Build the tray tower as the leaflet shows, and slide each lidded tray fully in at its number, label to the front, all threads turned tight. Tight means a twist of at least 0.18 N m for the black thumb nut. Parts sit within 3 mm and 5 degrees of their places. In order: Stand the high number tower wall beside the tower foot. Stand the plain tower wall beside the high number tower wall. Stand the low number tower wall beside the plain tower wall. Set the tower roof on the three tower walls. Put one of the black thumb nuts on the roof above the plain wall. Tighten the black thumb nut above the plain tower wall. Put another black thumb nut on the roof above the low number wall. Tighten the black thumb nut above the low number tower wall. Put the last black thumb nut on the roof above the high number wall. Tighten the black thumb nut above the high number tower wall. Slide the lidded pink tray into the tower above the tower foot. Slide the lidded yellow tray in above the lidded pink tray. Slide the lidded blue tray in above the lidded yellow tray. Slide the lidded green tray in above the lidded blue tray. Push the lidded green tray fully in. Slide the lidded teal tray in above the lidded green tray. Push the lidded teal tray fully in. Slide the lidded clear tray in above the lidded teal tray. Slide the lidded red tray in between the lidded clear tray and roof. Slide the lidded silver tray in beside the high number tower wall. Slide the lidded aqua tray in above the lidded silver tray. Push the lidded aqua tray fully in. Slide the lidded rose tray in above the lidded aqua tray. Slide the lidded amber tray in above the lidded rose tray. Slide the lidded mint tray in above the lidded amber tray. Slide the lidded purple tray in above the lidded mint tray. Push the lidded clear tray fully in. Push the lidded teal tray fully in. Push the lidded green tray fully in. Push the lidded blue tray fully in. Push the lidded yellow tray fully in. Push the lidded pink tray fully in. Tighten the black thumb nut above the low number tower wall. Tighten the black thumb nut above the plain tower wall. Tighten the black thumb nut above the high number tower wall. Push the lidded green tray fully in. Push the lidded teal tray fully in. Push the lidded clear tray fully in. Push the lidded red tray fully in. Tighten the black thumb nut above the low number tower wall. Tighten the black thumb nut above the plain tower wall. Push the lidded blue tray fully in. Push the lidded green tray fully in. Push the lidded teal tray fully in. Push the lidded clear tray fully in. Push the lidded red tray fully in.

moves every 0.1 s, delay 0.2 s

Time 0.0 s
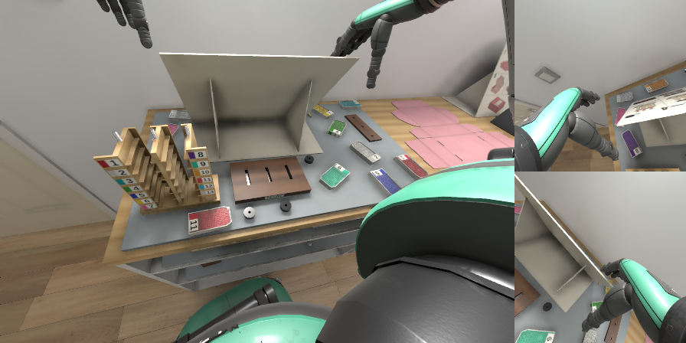C551 R554538355500600499455501589096t515488623i521606624m504606625r487607622l472604602e610545290 L450524344500600500546500411096t515512623i521394624m504394625r487393622l472396602e413507259 E472543

hold
R500497499 L500496499
R501491499e499494500 L501490499e503502503
R501483498e499487500 L501482498501500500500e506500504
R501476498501500500500e500479499 L501476498e508495503
R501475498e501475498 L500475498e510492503
R500474500e501473497 L501475499e510487501
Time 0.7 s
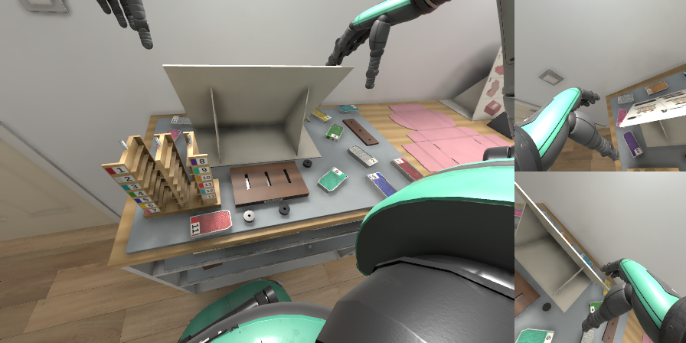C550 R553538357500600499455501589096t515488623i521606624m504606625r487607622l472604602e609547292 L449523345500600501546500411096t515512623i521394624m504394625r487393622l472396602e413512262 E472543

R500477501e501474497 L500477500e509485500
R500478500e501475497 L500478501e508485499
R500478500e502475497 L500478501e508484499
R500481500e502478497 L500482500e507487499
R499483500e501481497 L499484500e506489500
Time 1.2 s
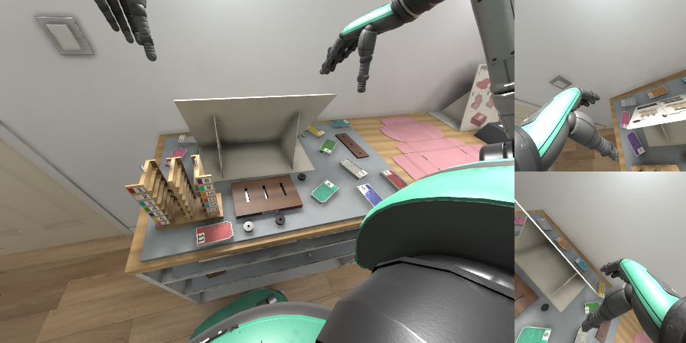C548 R550538362500600500454500589096t515488623i521606624m504606625r487607622l472604602e607546296 L447523350501600500547500412096t515512623i521394624m504394625r487393622l472396602e416519267 E472543

R499481501e501479498 L499482501e507487499
R500482501e501479498 L500482501e508487500
R500483500e500481499 L500483500e508490501
R500486501e499486500 L499486501e508492501
R500492501e497494501 L499493501e506498501
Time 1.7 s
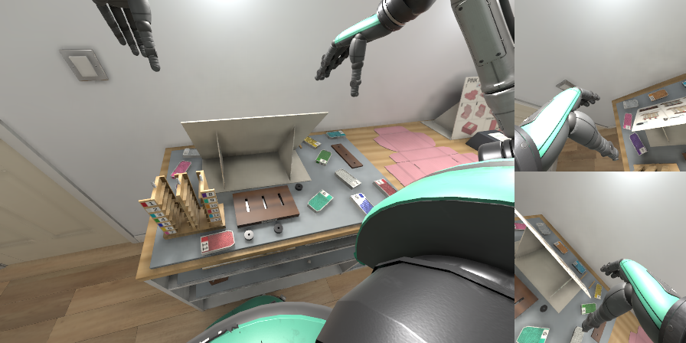C546 R548539365500600500454500589096t515488623i521606624m504606625r487607622l472604602e606545299 L445525353500600500547500412096t515512623i521394624m504394625r487393622l472396602e418523270 E472543

R500498501499500500500e497500501 Le504504502
Re499501500
L500501500499500500500
hold
R500499499
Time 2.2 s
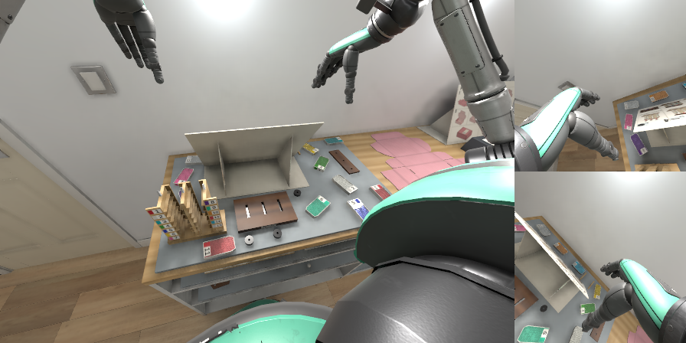C545 R547543367500600499454501589096t515488623i521606624m504606625r487607622l472604602e604548300 L444529355500600500547500412096t515512623i521394624m504394625r487393622l472396602e420528272 E472543

R500499500500502500500 L498499497501501500500
R501499503500505500500 L493501493502503501500e484501493
R503498506501509500500 L484504486503506501500e468501484
R504499510500515500500 L475508477504509501500e456509474
R504498513500520500500 L467510469506513502500e451519467
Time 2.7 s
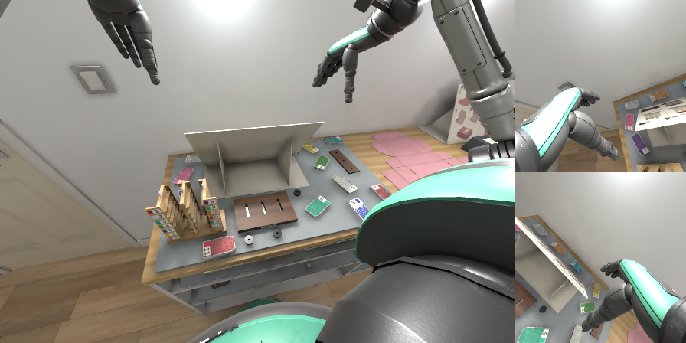C545 R548543369500600499461501592096t515488623i521606624m504606625r487607622l472604602e605545300 L440529352499600502543502410096t515512623i521394624m504394625r487393622l472396602e412528269 E472543

R507498515500523500500e504477498 L461512464507515502500
R510501516500525500500e492500511 L458515461507516502500
R509499518501525500500e484512519 L458513461508517502500
R507502519500525500500e480514523 L458515462507517501500e467535442
R508500519500526500500e478512523 L458513462507517500500e475532439
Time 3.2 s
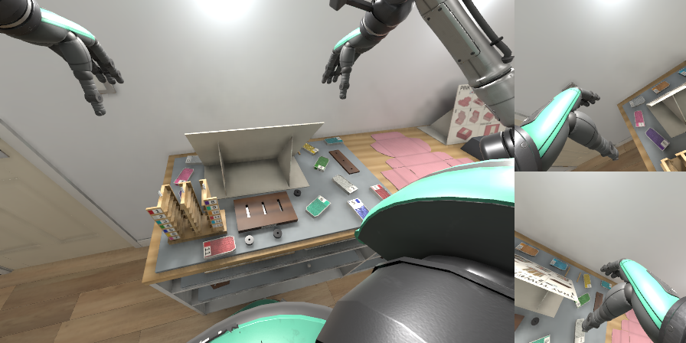C545 R552543376500600499497501600096t515488623i521606624m504606625r487607622l472604602e605539301 L423536336497599515520515403096t515512623i521394624m504394625r487393622l472396602e392539252 E472543

R508501518500526500500 L457515461507517500500
R507501518500526500500 L456513461508516499500
R507502517500526499500 L456515461507514499500
R507503518499525499500e482493515 L457514461506512499500
R507504518499525500500e489482510 L458514463504508499500
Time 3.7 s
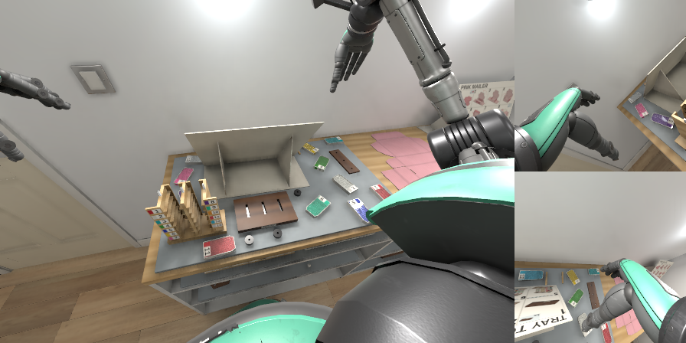C545 R556543387499600500548500588096t515488623i521606624m504606625r487607622l472604602e591545314 L398544314504595530487531406096t515512623i521394624m504394625r487393622l472396602e378553209 E472543

R508504517500525500500e493475507 L459513465502504499500
R508505516500524500500e492475506 L462512467
R508506515500523500500e489476507 L468511471e507490469
R506506515500522499500e486476508 L473509475e507516488
R506509517500524499500e481479509 L479510481e504518498
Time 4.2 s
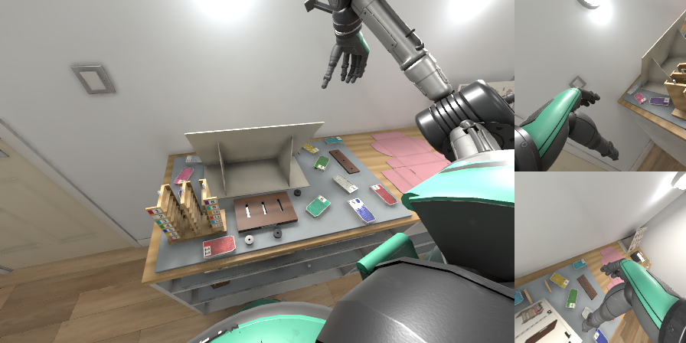C545 R560545396499600500579501561096t515488623i521606624m504606625r487607622l472604602e587536318 L379550297507594534480535408096t515512623i521394624m504394625r487393622l472396602e379547185 E472543

R506508517500525500500e475481511 L485506487e504515499
R507507515500523500500e473485511 L493504493
R506506513500520500500e472490510 L498501497
R505505509500515500500 L500500499
R503504505500509499500
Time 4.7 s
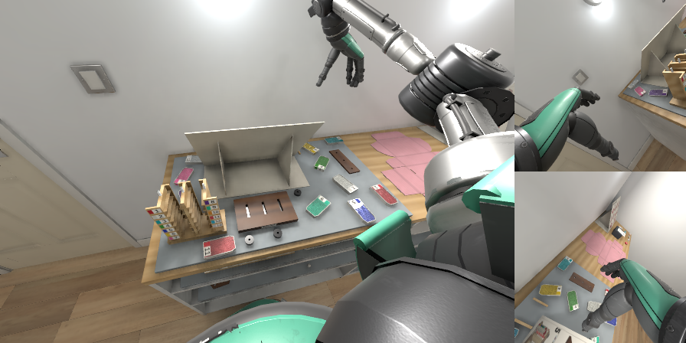C545 R564548404499600500598501521096t515488623i521606624m504606625r487607622l472604602e576525323 L371553290508594534480535408096t515512623i521394624m504394625r487393622l472396602e382554180 E472543

R501502502500504499500
hold
hold
hold
B501505501
B502514503
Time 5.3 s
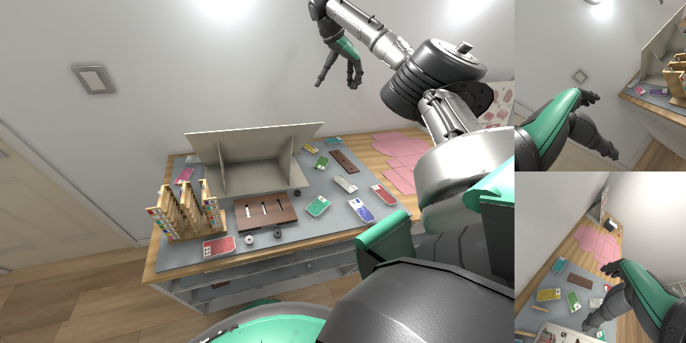C545 R564550406500600500600500509096t515488623i521606624m504606625r487607622l472604602e568523326 L371553290508594534480534408096t515512623i521394624m504394625r487393622l472396602e382554181 E472543

B502525506
R494497498 B503535509
B504544511
B505550512
B506555513
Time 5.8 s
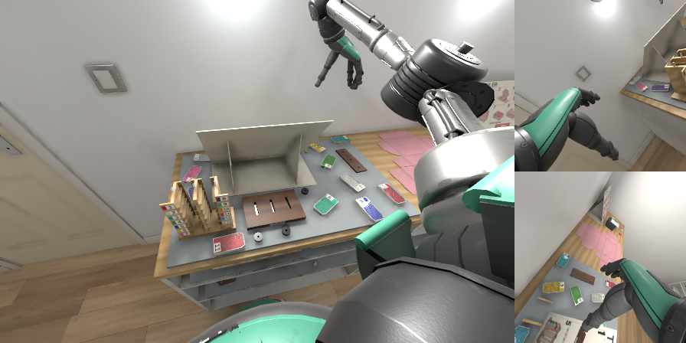C545 R564550406499600500600501510096t515488623i521606624m504606625r487607622l472604602e567523325 L371553290507594533480534408096t515512623i521394624m504394625r487393622l472396602e381553180 E472543

B506558514
B506560514
B505559514
B505557514
B505553513
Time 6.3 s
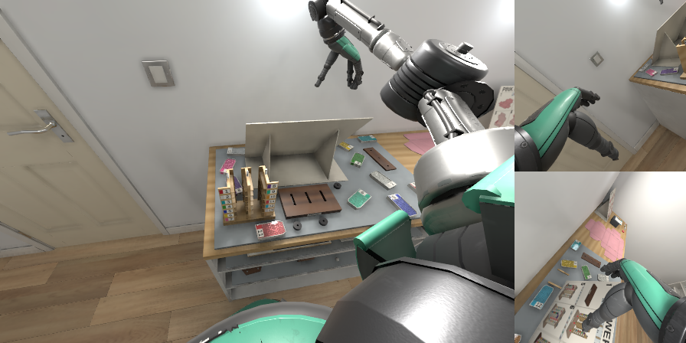C545 R564550406500600500600500510096t515488623i521606624m504606625r487607622l472604602e568523325 L371553290508594533480534408096t515512623i521394624m504394625r487393622l472396602e382553180 E472543

B505547511
B504539509
B503531508
B502521505
B501511503
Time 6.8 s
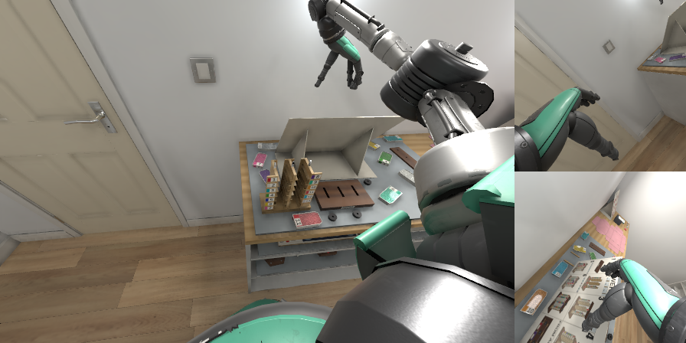C545 R565549406500600501600499510096t515488623i521606624m504606625r487607622l472604602e569524326 L371553290508594534480535408096t515512623i521394624m504394625r487393622l472396602e383554181 E472543

hold
hold
hold
hold
hold
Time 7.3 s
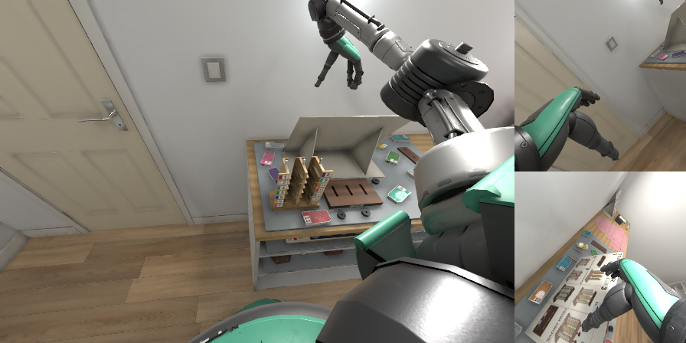C545 R565550406500600500600500510096t515488623i521606624m504606625r487607622l472604602e568523326 L371553290508594534480534408096t515512623i521394624m504394625r487393622l472396602e382554181 E472543

hold
hold
hold
hold
hold
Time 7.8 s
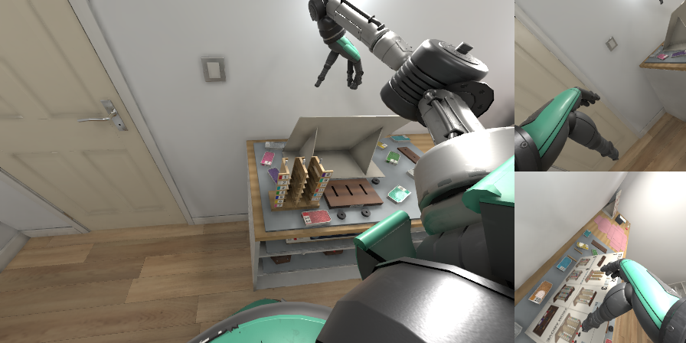C545 R565550406500600501600500510096t515488623i521606624m504606625r487607622l472604602e568524326 L371553290508594534480534408096t515512623i521394624m504394625r487393622l472396602e383554181 E472543

Li501500500r500511501l500502501
Li502500500m501500500r500542494l502524507
Li502500500m502500500r502564467l506554496
Lr503552448l507562468
Lr502523455l504538454
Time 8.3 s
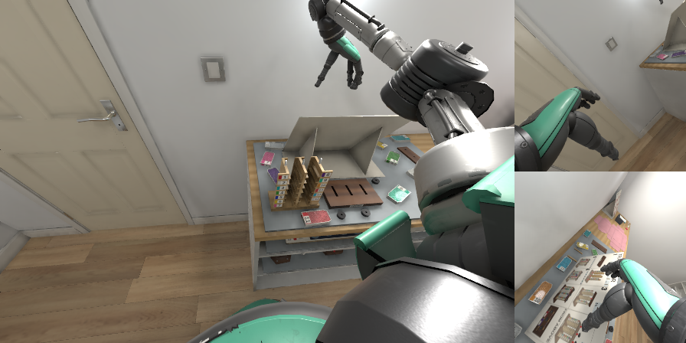C545 R565550406500600500600500510096t515488623i521606624m504606625r487607622l472604602e568523326 L371553290508594534480534408096t515512623i522395624m504394625r487409622l472402605e382554181 E472543

Li501500500r501503475l502512463
Ll500499483
Lr500500498
R499500499500498500500 Lr500500499
R497500497500495499500 Lr500500499
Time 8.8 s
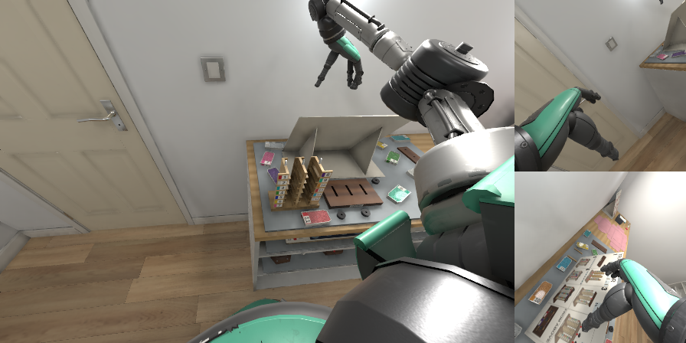C545 R565550406500600500600500510096t515488623i521606624m504606625r487607622l472604602e568523326 L371553290508594534480534408096t515512623i524395624m506394625r490460568l478461562e382554181 E472543

R494500494501489498500
R490500491501482498500
R487500488501477498500
R485500486501473497500
R484500485502471497500
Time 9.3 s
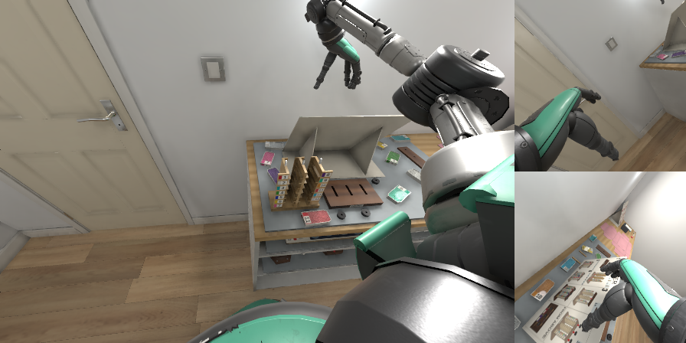C545 R562550404502600501597497526096t515488623i521606624m504606625r487607622l472604602e575525323 L371553290508594534480534408096t515512623i524395624m506394625r490460566l478461560e382554181 E472543

R483500485502471497500
R483500486503471497500e525502482
R484501486503471498500
R484501485503471498500
R484501484503471498500
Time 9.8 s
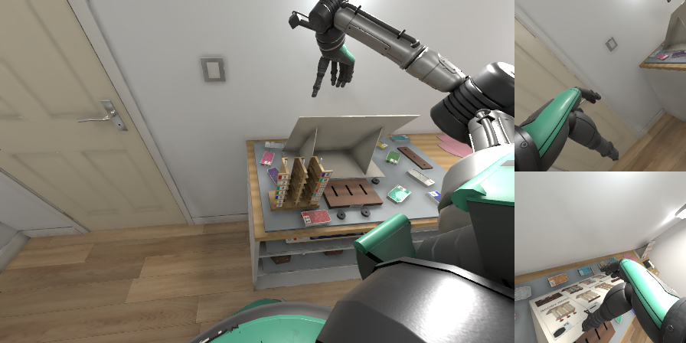C545 R553551397507600507570490571096t515488623i521606624m504606625r487607622l472604602e590529315 L371553290508594534480534408096t515512623i524395624m506394625r490460566l478461560e382554181 E472543

R484500485504471499500
R485501486504471499500
R485501486504471500500
R485500485503471500500
R485500485504471501500
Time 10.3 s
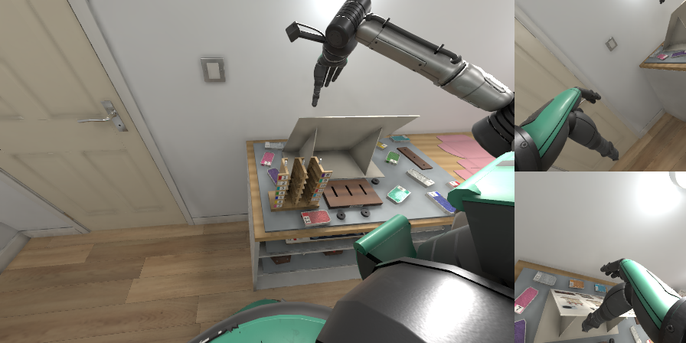C545 R544552389504599516523483596096t515488623i521606624m504606625r487607622l472604602e602532305 L371553290508594534480534408096t515512623i524395624m506394625r490460566l478461560e382554181 E472543

R485501486504471501500
R485501487504471501500
R485501487504471502500
R486501487503471503500
R486501487503471503500e506504491
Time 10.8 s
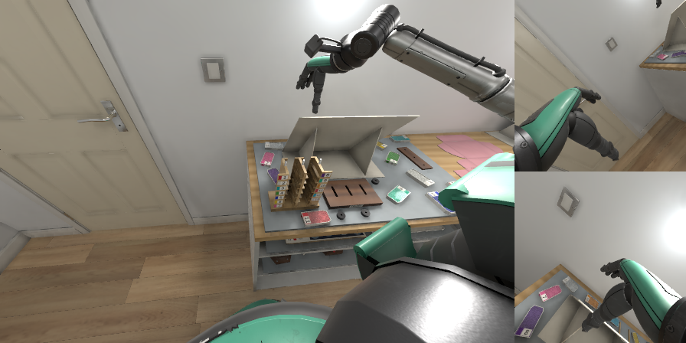C545 R535553381493597522470477592096t515488623i521606624m504606625r487607622l472604602e610533294 L371553290508594534480534408096t515512623i524395624m506394625r490460566l478461560e382554181 E472543

R486500487503471503500e503504496
R486501488503471503500e501503500
R486500489502473504500
R487501490502476503500
R490500492501481503500
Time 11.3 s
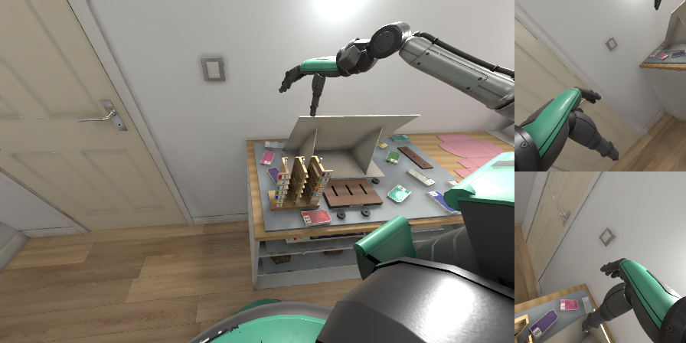C545 R527553373477595520427470562096t515488623i521606624m504606625r487607622l472604602e612534290 L371553290508594534480534408096t515512623i524395624m506394625r490460566l478461560e382553181 E472543

R494500495501487502500
R497500497500493501500
R499500499500497500500
hold
hold
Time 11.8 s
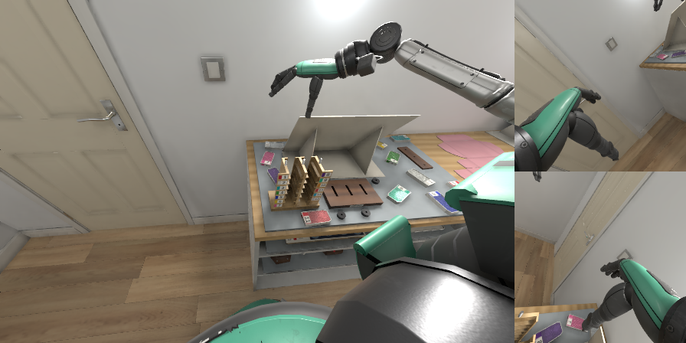C545 R522553369468594513414466537096t515488623i521606624m504606625r487607622l472604602e611534292 L371553290508594534480534408096t515512623i524395624m506394625r490460566l478461560e382553181 E472543

hold
B498494496
B495485488
B492474481
B490466475
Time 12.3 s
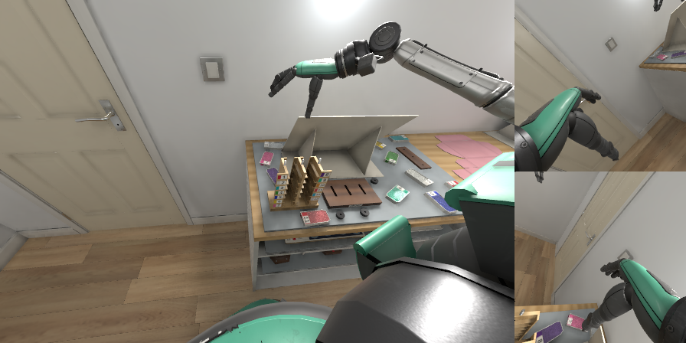C545 R522553369469594513413466536096t515488623i521606624m504606625r487607622l472604602e611534293 L371554290508594534480535408096t515512623i524395624m506394625r490460566l478461560e383553180 E472543

B488460471
B487458468
B487458468
B487461470
B489466474
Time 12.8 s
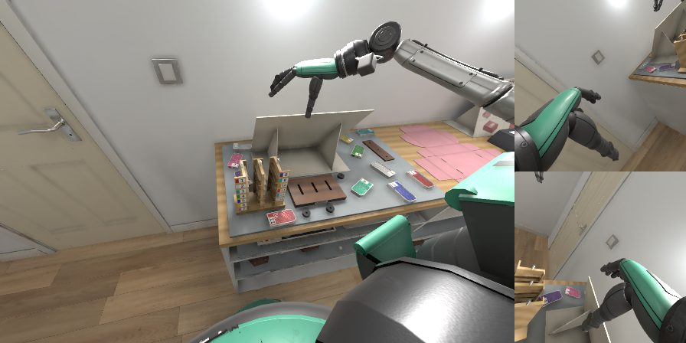C545 R522553369468594513413466536096t515488623i521606624m504606625r487607622l472604602e610534292 L371553290507594533480534408096t515512623i524395624m506394625r490460566l478461560e382553180 E472543

B491473479
B495482486
B498492493
B499494495
B499486490
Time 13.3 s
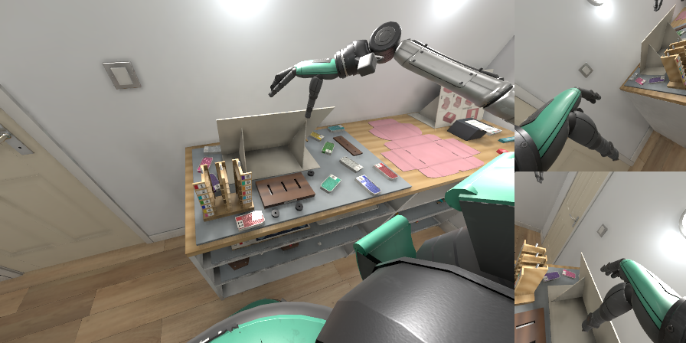C545 R522553369468594513413465536096t515488623i521606624m504606625r487607622l472604602e609534292 L371552290507594533480534408096t515512623i524395624m506394625r490460566l478461560e380553180 E472543

B498474482
B496464475
B495457470
B495453467
B495453467
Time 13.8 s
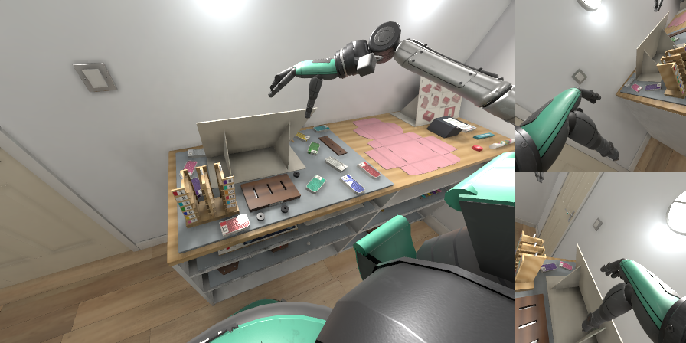C545 R522553369469594513413466536096t515488623i521606624m504606625r487607622l472604602e609534293 L371553290508594534480535408096t515512623i524395624m506394625r490460566l478461560e382554179 E472543

B495457470
B495464474
B497472480
B498482487
hold
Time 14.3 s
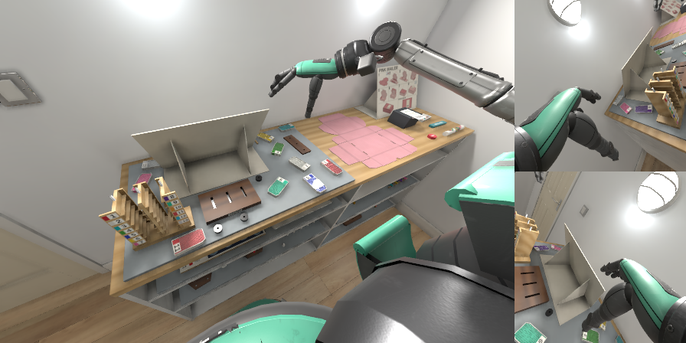C545 R522553369468594513413466536096t515488623i521606624m504606625r487607622l472604602e608534292 L371553290507594533480534408096t515512623i524395624m506394625r490460566l478461560e380553179 E472543

hold
hold
hold
hold
hold
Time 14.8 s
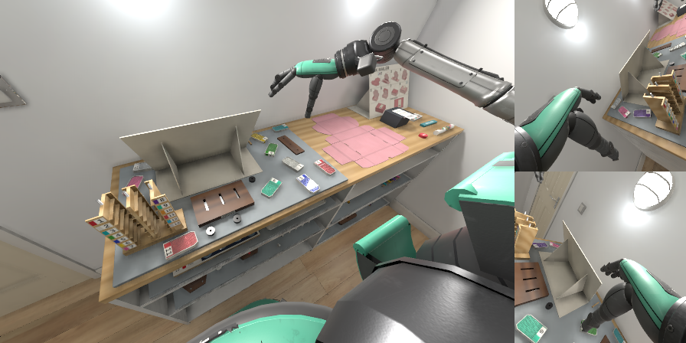C545 R522553369469594513413466536096t515488623i521606624m504606625r487607622l472604602e612534293 L371553290508594534480535408096t515512623i524395624m506394625r490460566l478461560e383553181 E472543

hold
hold
hold
E503500
E522502
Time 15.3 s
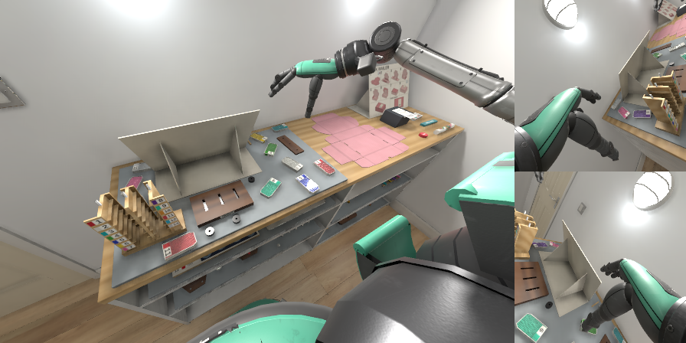C545 R522553369468594513413466536096t515488623i521606624m504606625r487607622l472604602e611534292 L371553290508594534480534408096t515512623i524395624m506394625r490460566l478461560e382553181 E472543

E551504
E581506
E595507
E587507
E559505
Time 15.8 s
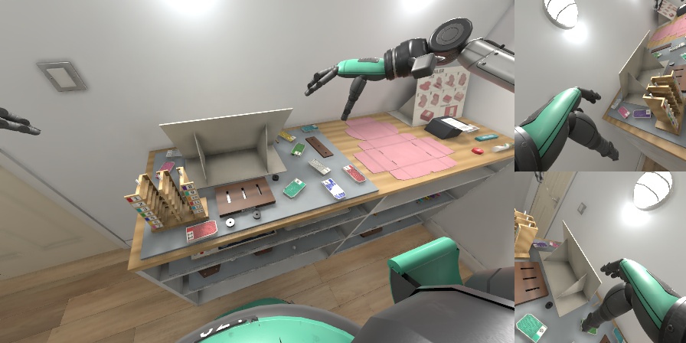C546 R552553361472594520423466554096t515488623i521606624m504606625r487607622l472604602e622534266 L388553317515594531460534415096t515512623i524395624m506394625r490460566l478461560e374553208 E485544

hold
hold
hold
hold
hold
